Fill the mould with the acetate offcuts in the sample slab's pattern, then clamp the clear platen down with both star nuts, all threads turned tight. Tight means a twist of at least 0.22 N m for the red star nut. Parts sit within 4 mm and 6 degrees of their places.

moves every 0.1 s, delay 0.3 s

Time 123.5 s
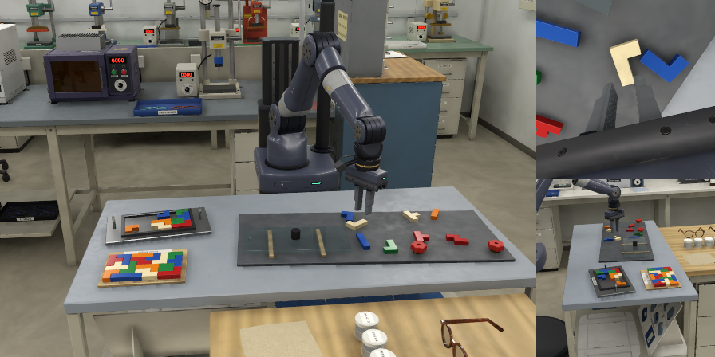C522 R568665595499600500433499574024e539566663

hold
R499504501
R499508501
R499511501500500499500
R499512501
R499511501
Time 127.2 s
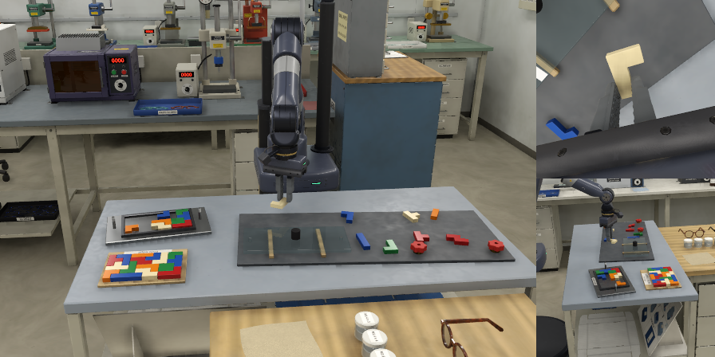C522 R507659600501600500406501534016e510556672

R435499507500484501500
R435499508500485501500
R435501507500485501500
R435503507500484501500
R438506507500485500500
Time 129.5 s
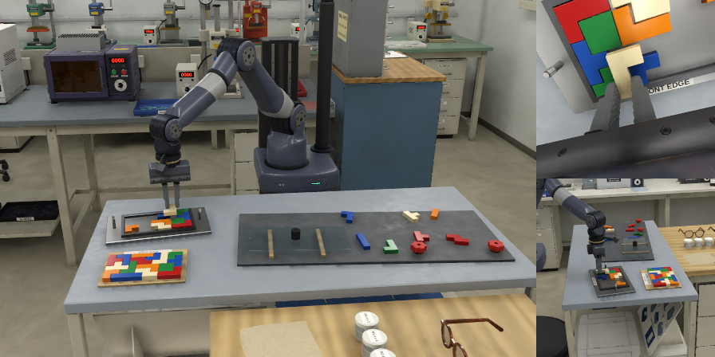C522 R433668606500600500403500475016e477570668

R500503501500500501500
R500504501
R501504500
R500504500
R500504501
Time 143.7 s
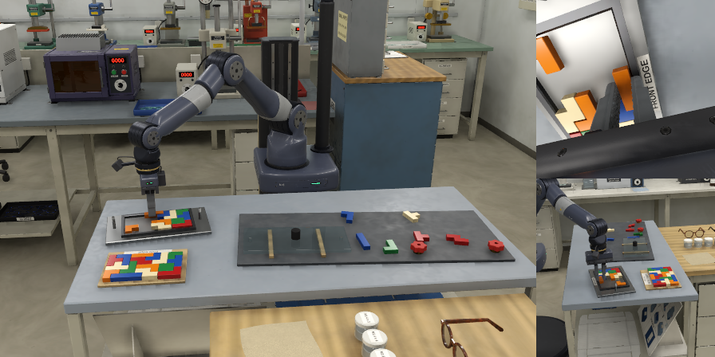C522 R419672603500600499475501597016e468580664

hold
hold
R501499501500500500510
R501499501500500500505
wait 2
R500497501
R500493501
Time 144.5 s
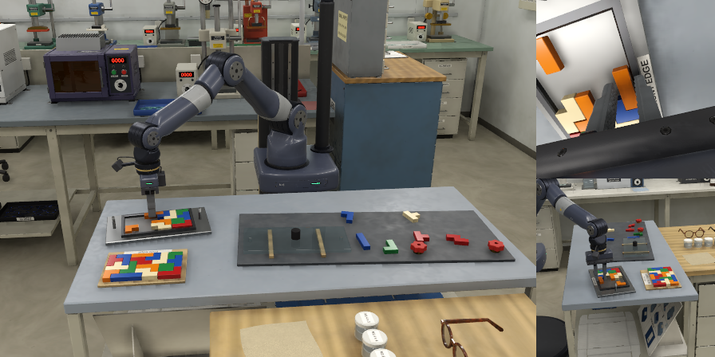C522 R419672603500600499475500597021e468580664

R502489500
R505485500500499500500
R514483500500497500503
R527483500500494500500
R541487500500491500500
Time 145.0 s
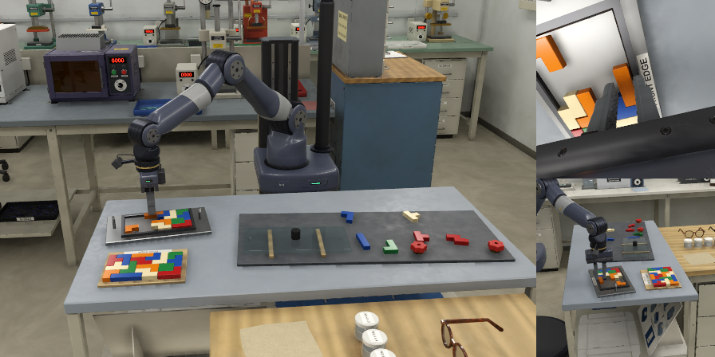C522 R419669603500600499475500597021e469578665

R554493499500488500500
R563496499500486500500
R565498499500485500500
R566499499500485499500
R566499499500485499500
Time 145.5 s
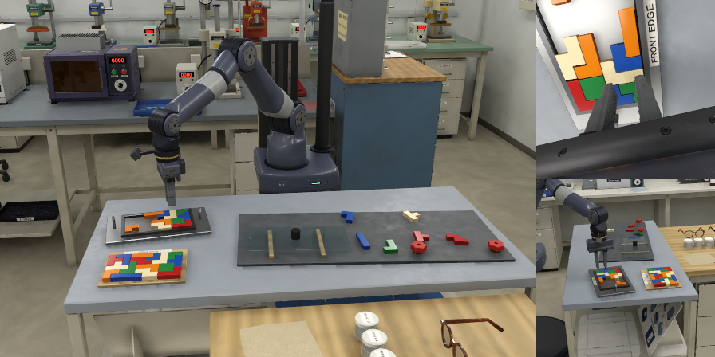C522 R440663603500600499460500592024e483566668

R566499499500485500500
R566499499500485500500
R566500499501485499500
R566500498500485499500
R566499499500485499500
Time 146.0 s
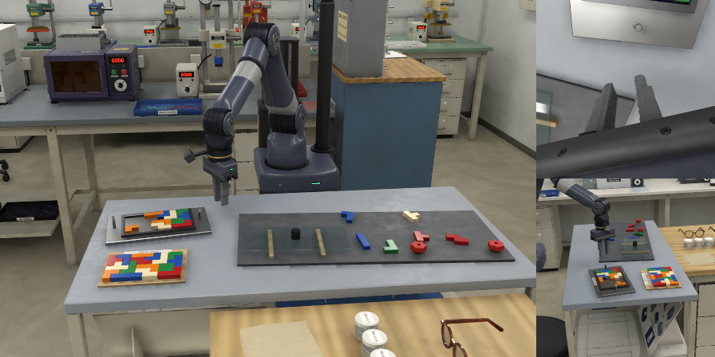C522 R476663603499600499435500576024e500558671

R566499499500485499500
R566500499500485500500
R565500498500485500500
R565499498500485499500
R565500498500485499500
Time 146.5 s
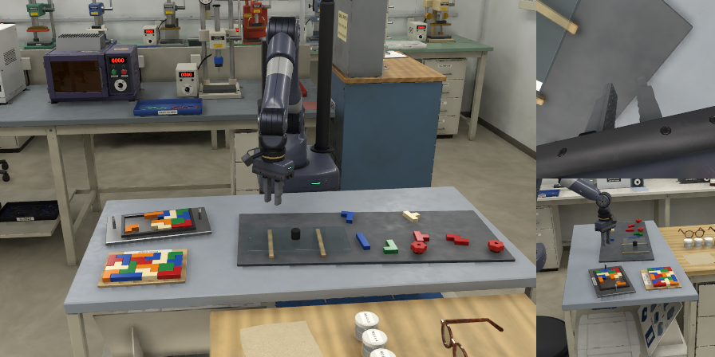C522 R513663603500600500416500555024e516556672

R563503499500486499500
R557505499500487499500
R546506499500489499500
R531507499500493500500
R518506500500496500500
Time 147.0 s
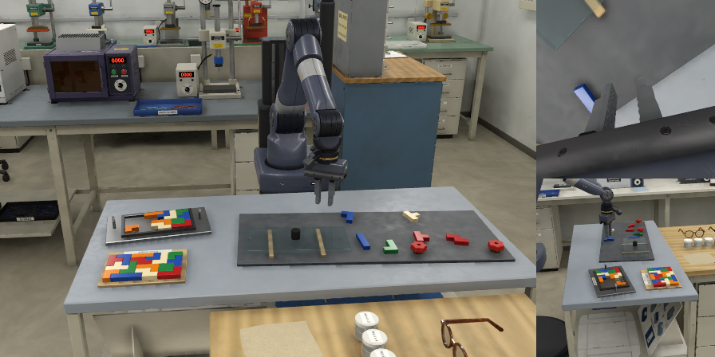C522 R548664603500600500405500530024e530558670

R507505501
hold
R499501500
hold
hold
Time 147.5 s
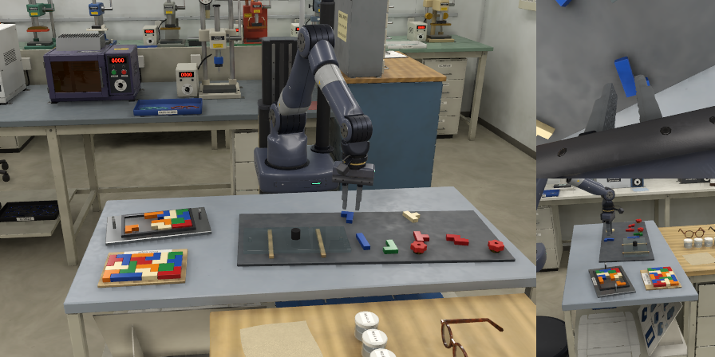C522 R561667603499600500402499520024e535561668

R499499501
hold
R499499501
R498499501
hold
R498499501
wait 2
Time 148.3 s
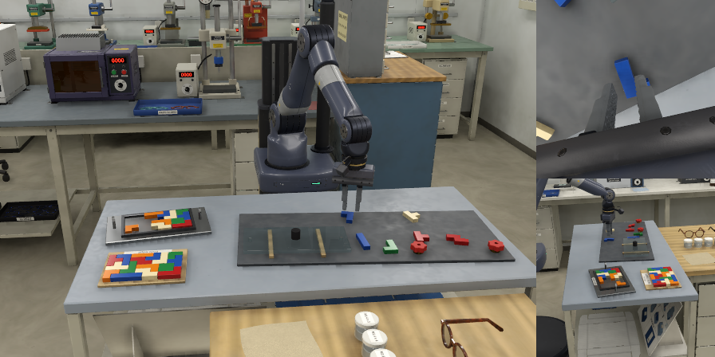C522 R560667603500600500402500520024e535561668

R500503501
R500507500
R500510500
R499510500
R499508501
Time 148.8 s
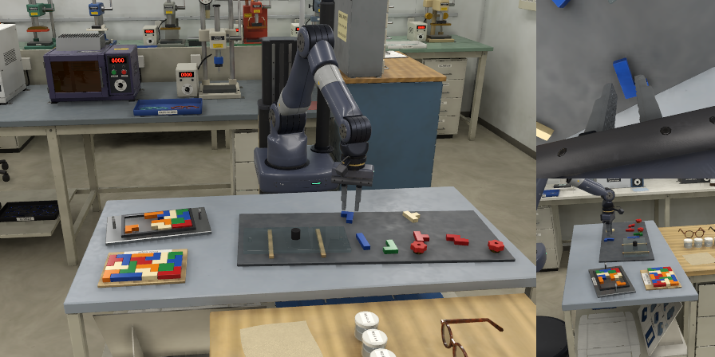C522 R560668603500600500402500520024e535561668

R499506501
R500504501
R500502501
hold
hold
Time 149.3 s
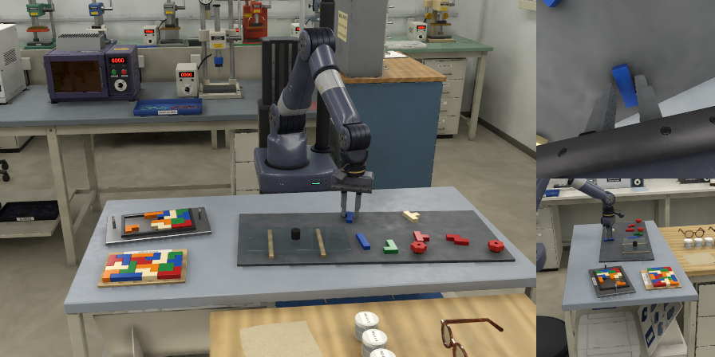C522 R560673603500600500402500520024e536563665

R499499500500499499488
hold
R499499500500500500500
hold
hold
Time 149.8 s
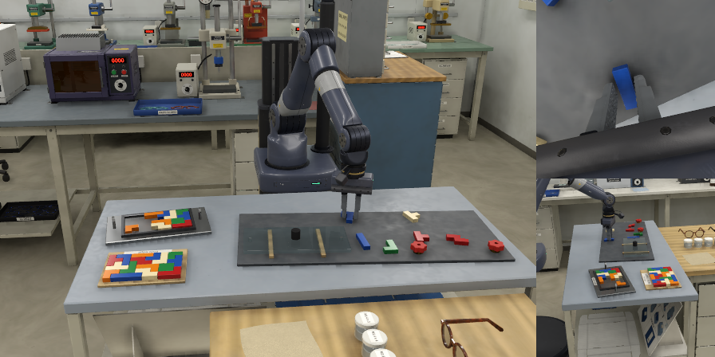C522 R560673603500600500402500519017e536563665

R499500501500500500495
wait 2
R499495501
R499490501
R500484501
R499481501
R497479500
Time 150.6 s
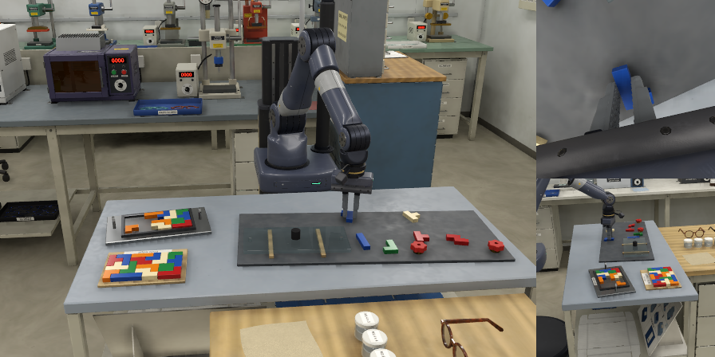C522 R560672603500600500402500520016e536563665

R492480500
R480484500500498500500
R466490500500497500500
R451496500500496500500
R441498500500495500500
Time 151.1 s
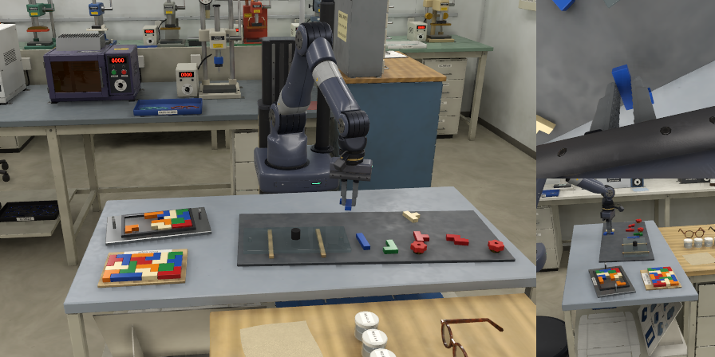C522 R556662603500600500402500518016e532559670

R436499499500494500500
R435500499500494500500
R434500500500495500500
R433500500500495501500
R433499499499494501500
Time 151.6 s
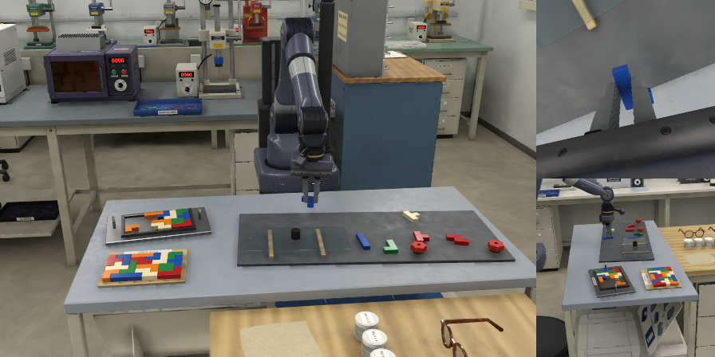C522 R525661601501600500400501509016e519556671

R434499499500494501500
R434499499500494500500
R435500499500494500500
R435500499500495501500
R435500499500495501500
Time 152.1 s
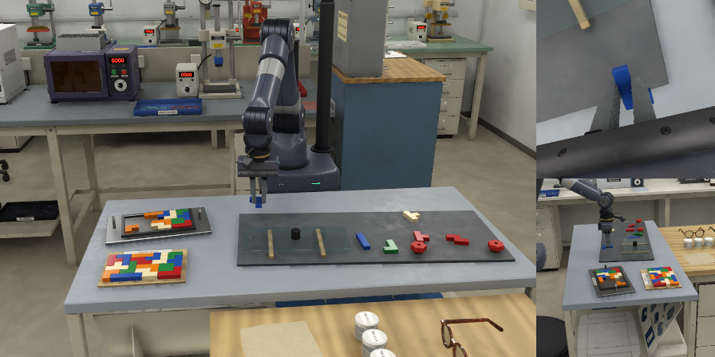C522 R489661600501600500400501498016e504558670

R434500499499494500500
R434500500499494500500
R435499500500494501500
R435500499500494501500
R436502499500495501500
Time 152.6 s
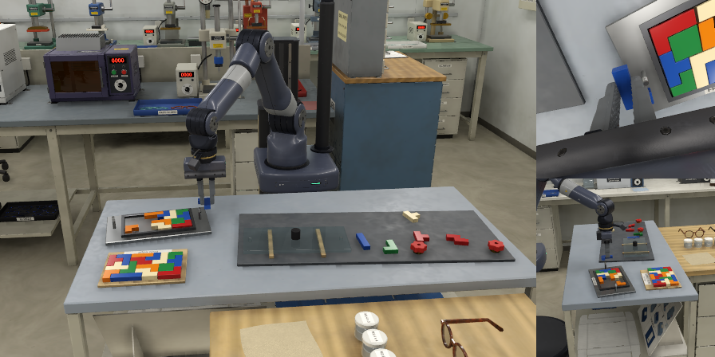C522 R453661598501600500401501487016e487566666

R439503499500495500500
R449506499499496500500
R461509500499497501500
R476509500500498501500
R489509500500499501500
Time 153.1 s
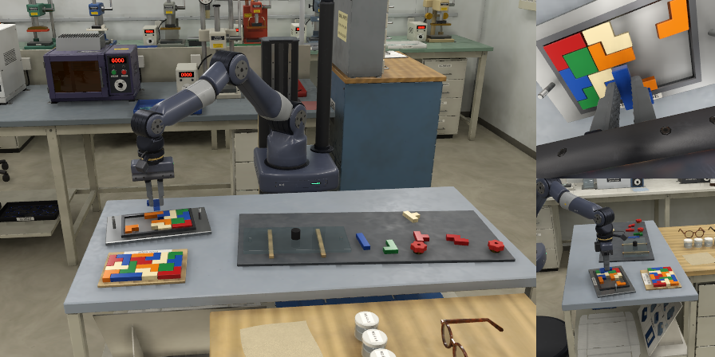C522 R419663597501600500403501478016e468583661

R497507500
R500504501
R501502501
hold
hold
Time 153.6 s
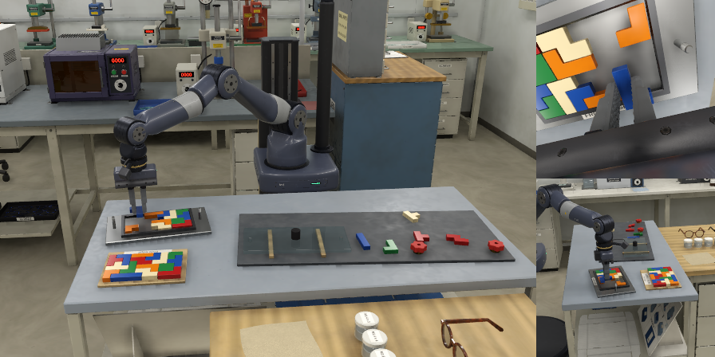C522 R412667596500600500403500476016e464589660

hold
hold
hold
R502499500
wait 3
R501500501
R501502501
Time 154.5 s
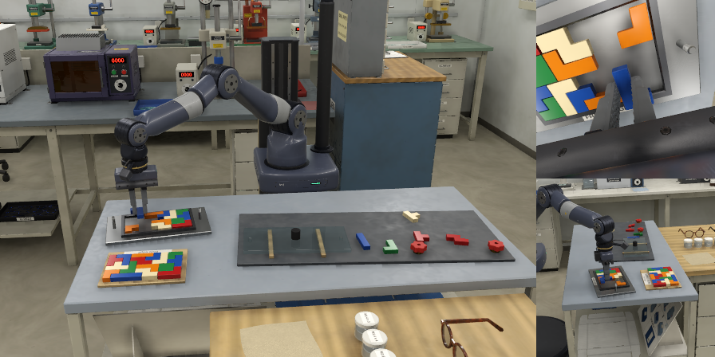C522 R413668596500600500403500476016e464589660

R501503501
R500503501
R500504501
R501504501
R501504501
R501503501
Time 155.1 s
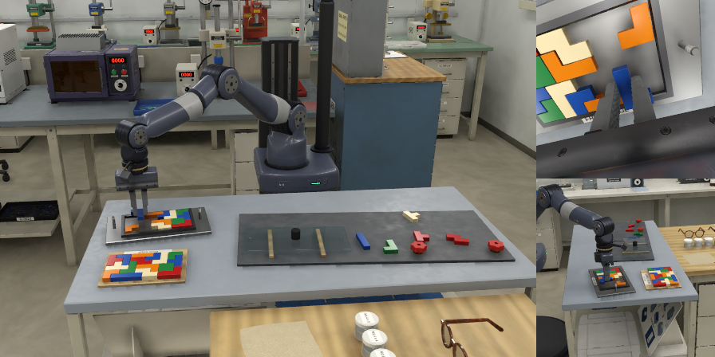C522 R413669596500600500403500476016e464589660

R500504501
R500504500
hold
R501500501
hold
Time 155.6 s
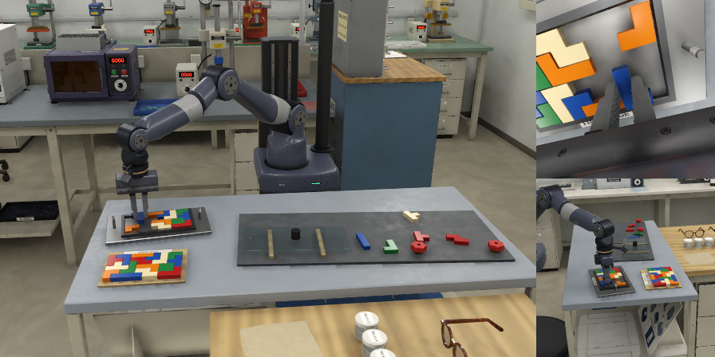C522 R413672596500600500403500476016e464590659

hold
hold
R501499501500500500510
R501499501500500500505
hold
R500499500
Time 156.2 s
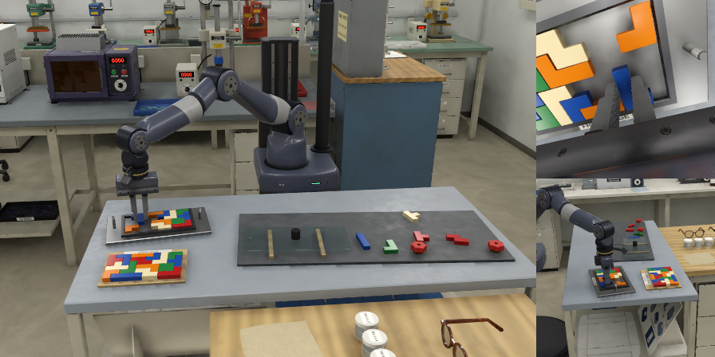C522 R413673596500600500403500476016e464590659

R500497500
R501493501
R502488501
R505483500
R513481498500500500503
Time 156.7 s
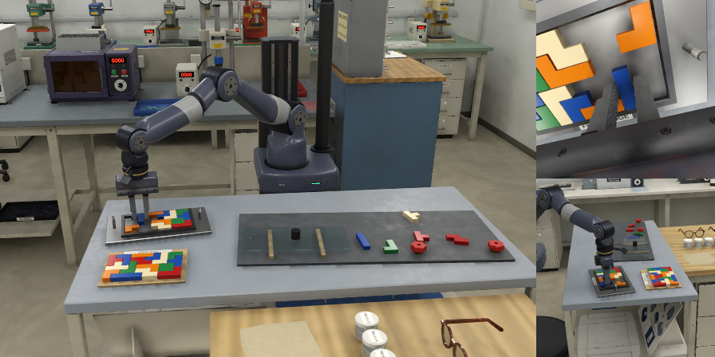C522 R413672596500600500403500476021e464590659

R526481496
R541484493500501500500
R554490491
R561495490500501500500
R564497489
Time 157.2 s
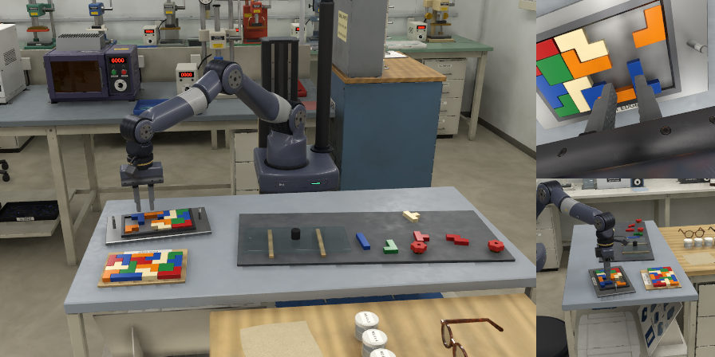C522 R421663595500600500403500476024e471581661

R565498489500501500500
R566499489
R564499490500501499500
R564499489500502499500
R565499489
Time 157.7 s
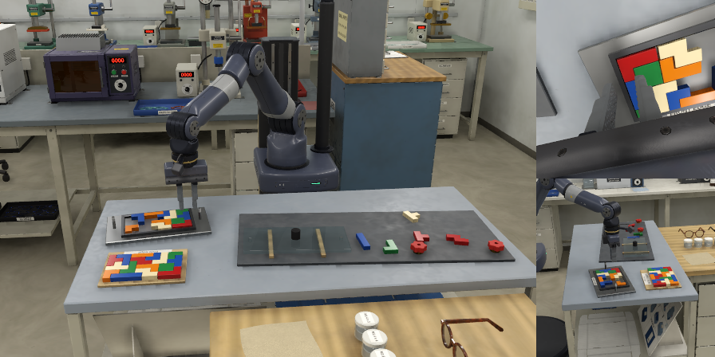C522 R455661590500600500403500478024e489570661

R565500489
R564499489500501500500
R564499489
R564499489500501499500
R564499489500501499500
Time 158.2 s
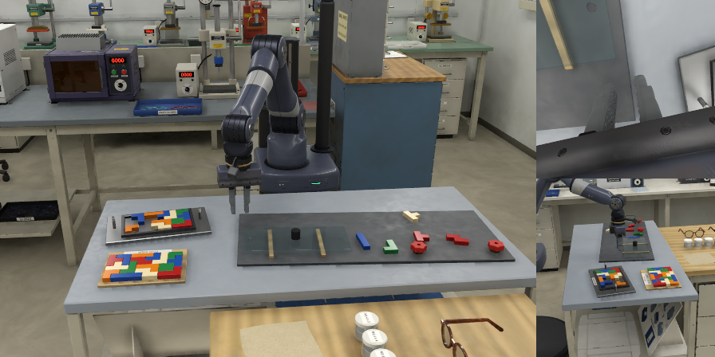C522 R491661584500600500402500480024e506567659

R564499489499501500500
R564499489499501500500
R564500490500501499500
R563502490500501499500
R560504490
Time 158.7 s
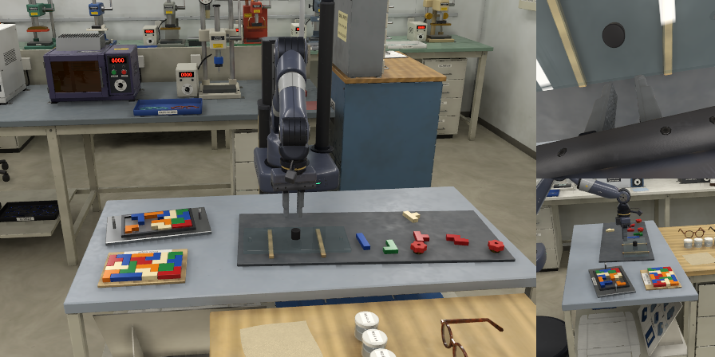C522 R526661578499600500402499482024e522569655

R556506490500501500500
R545508492
R531509495
R516507498499501499500
R506505499
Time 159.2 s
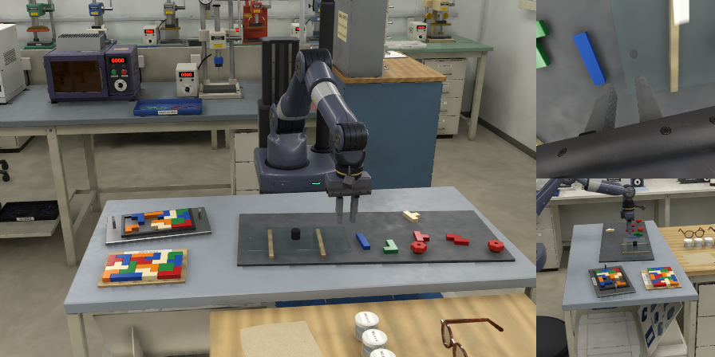C522 R559664573499600500401499484024e537579649

R501503500
hold
hold
hold
hold
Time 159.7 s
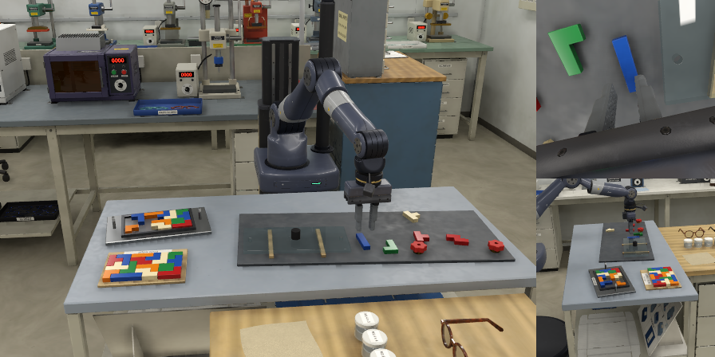C522 R566667572500600500401500485024e539582648

hold
R497499501
hold
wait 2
R499500500
R499501498
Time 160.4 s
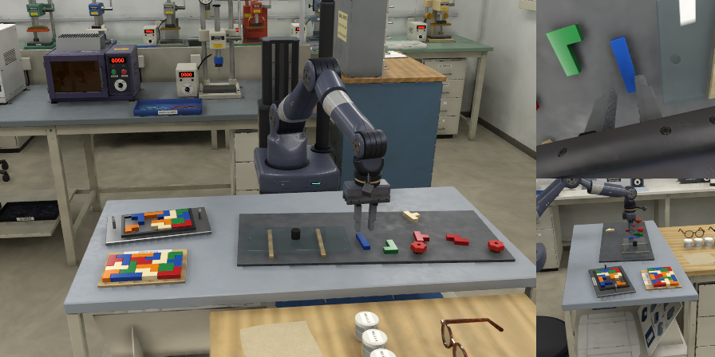C522 R565667572500600500401500485024e539582648

R498502495
R497503494
R498504495
R499506496
R499507498
R499507500
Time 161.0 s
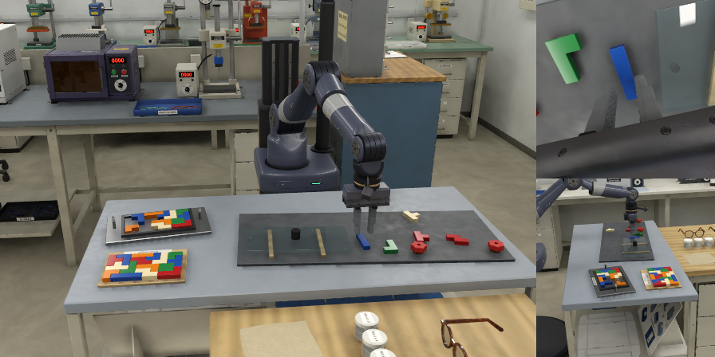C522 R565669570500600500401500485024e539585646

R499506501
R499505501
R499503501
R499501501
hold
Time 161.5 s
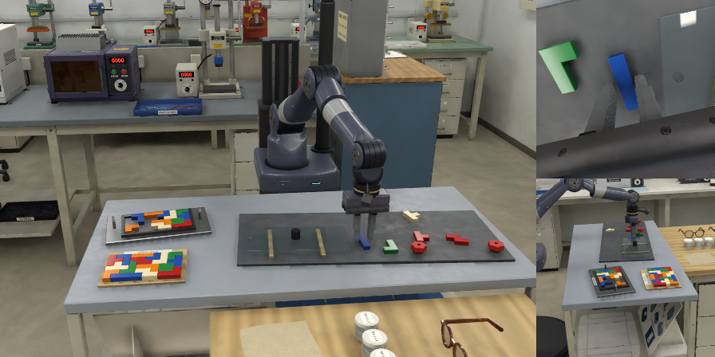C522 R565673569500600500401500485024e539587645

R500500500500499500488
hold
R500499501500500500500
hold
hold
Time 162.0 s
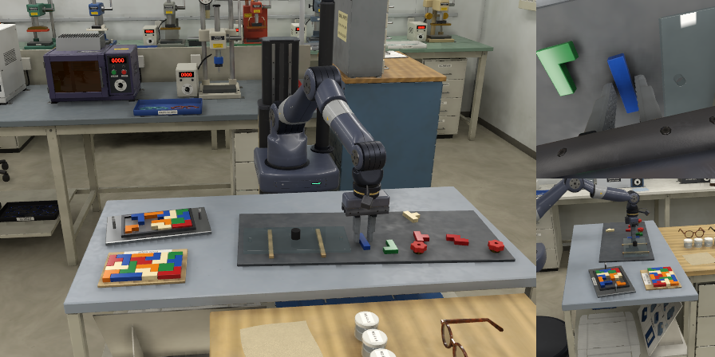C522 R565674569500600500401500484017e539587645

R499499501500500500495
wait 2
R499495501
R499490501
R499483500
R499479500
R497477501500499500500
R492477502500497500500
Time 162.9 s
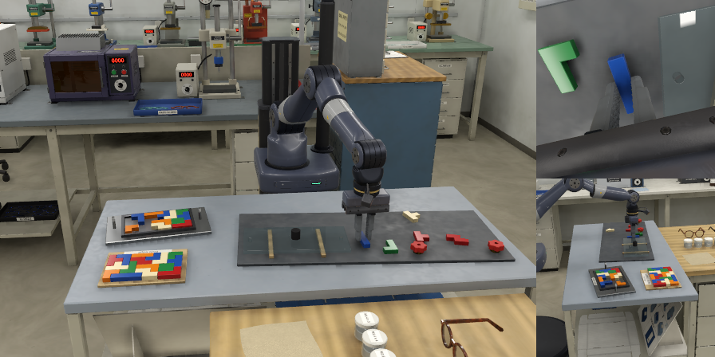C522 R565671569500600500401500484016e539586646

R479483503500493500500
R465489504500489500500
R449494506500484500500
R439497507500481500500
R433499507500479500500
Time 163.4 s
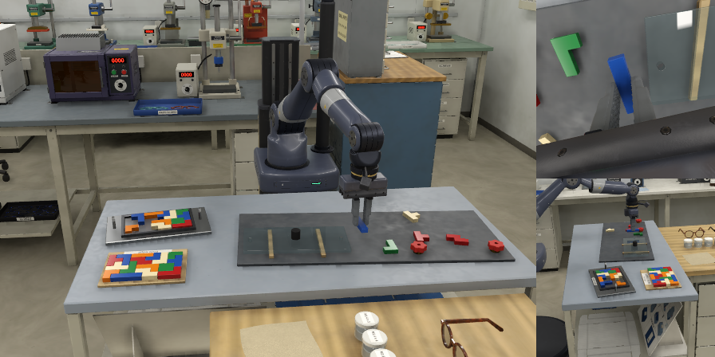C522 R558660569500600500403500477016e534580649

R432499507500478500500
R432499508500477500500
R432499508500477501500
R432499508500478501500
R432499508500478500500
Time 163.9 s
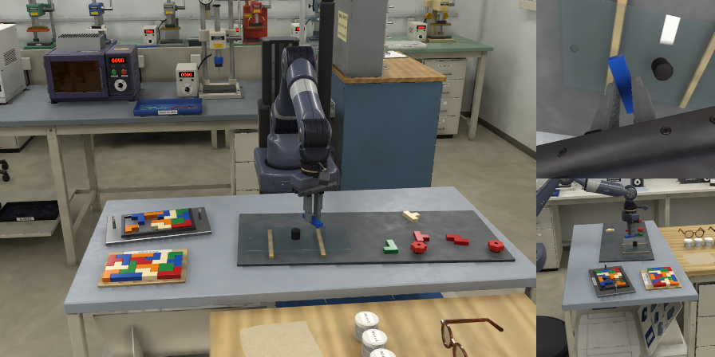C522 R524659572501600500418500442016e517573652

R433499508500478500500
R432500508500477501500
R431500507500477501500
R432499507500477500500
R433499508500478500500
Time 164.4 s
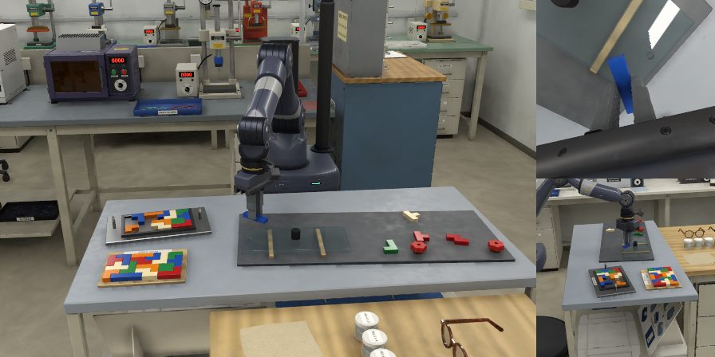C522 R487659575500600500449500414016e500573653

R432500508500478501500
R432502508499477501500
R434505507499477501500
R438508507500479501500
R446511506500482500500
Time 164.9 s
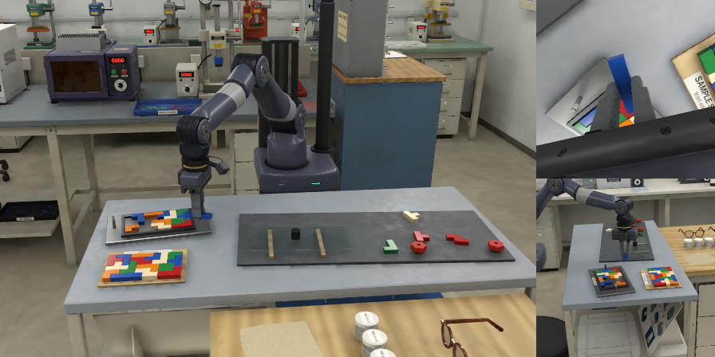C522 R449660578500600500490500401016e481583652

R461512505500487500500
R475511503499491501500
R488507502
R497504501500499500500
R500502501
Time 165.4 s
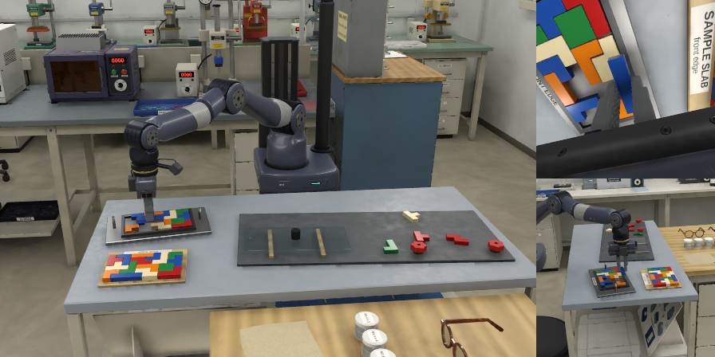C522 R421665580500600500522500403016e467602650

hold
R501499501
hold
hold
hold
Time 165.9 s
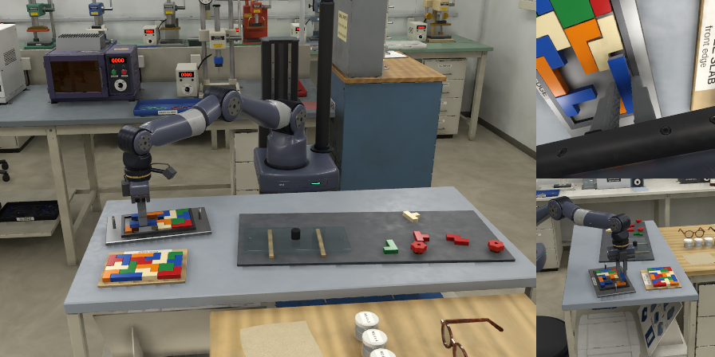C522 R419668580500600500525500403016e466603650

R502498501
hold
hold
hold
hold
R501501501
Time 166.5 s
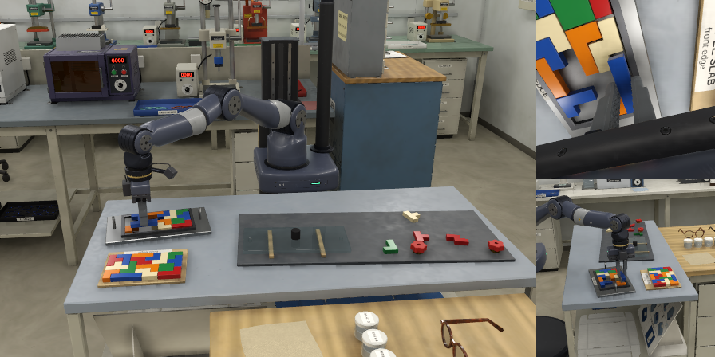C522 R419667580500600500525500403016e466603650

R501502501499500501500
R501503501
R501503501
R501504501
R501503501
R500503501
R500504501
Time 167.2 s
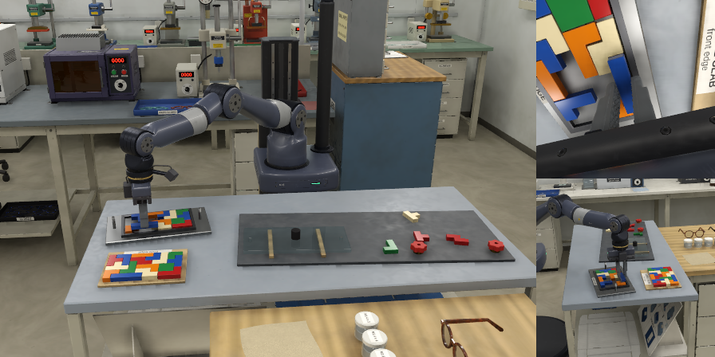C522 R419669580499600499525499403016e467601651

R501505501
R501503500
hold
R500500501
hold
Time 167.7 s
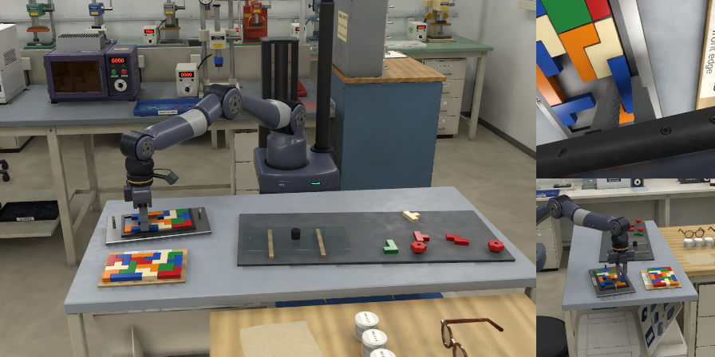C522 R419672580499600499525499403016e467602650

hold
R501499501500500500510
R501499501500500500505
hold
R500497501
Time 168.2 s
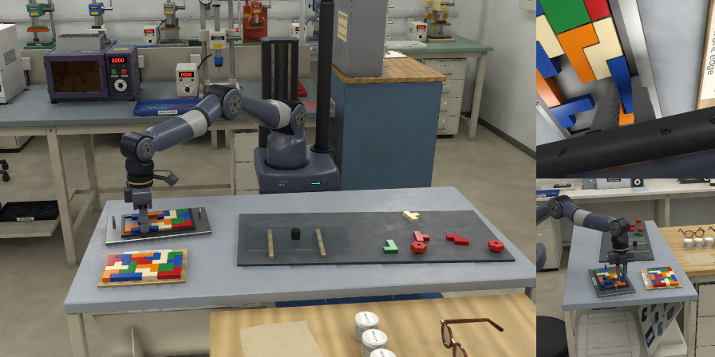C522 R419672580499600499525499403022e467602650

R500495501500500499523
R498493501
R494493501
R487494501
R483496501
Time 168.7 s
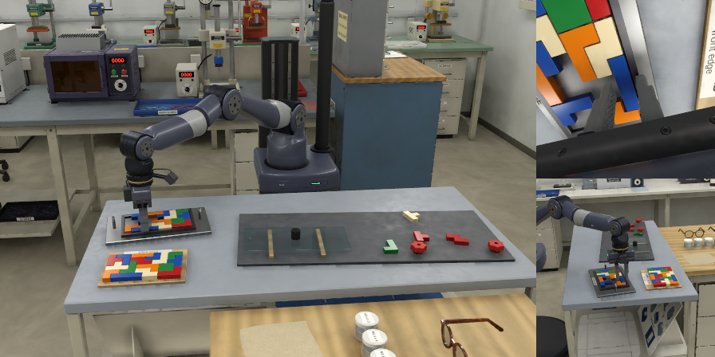C522 R419671580500600499525499403036e466603650

R488499502
hold
hold
hold
hold
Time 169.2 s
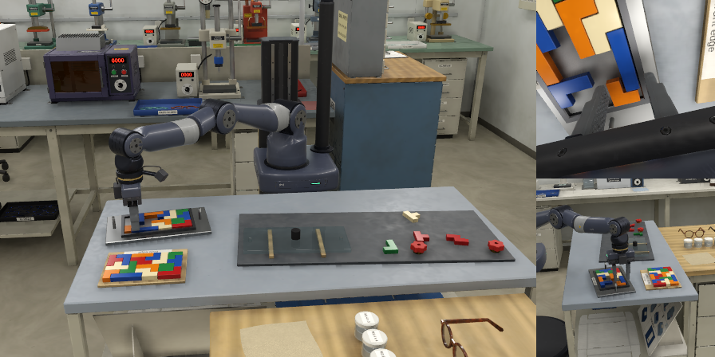C522 R413669580500600499525499403044e462613649

R497498500499500504500
R494498500499500507500
R492498501498500509500
R490500501498500510500
R491500501498499508500
R493502500499499505500
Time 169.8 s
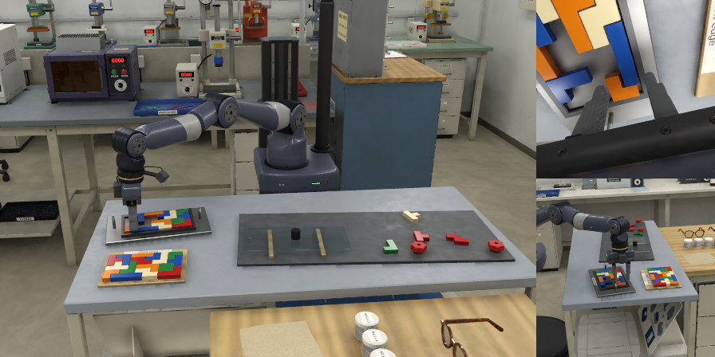C522 R411669580491600498524500403044e464606651

R495503501499500503500
R498503501
R500502501
R501502501500500500486
R501501500
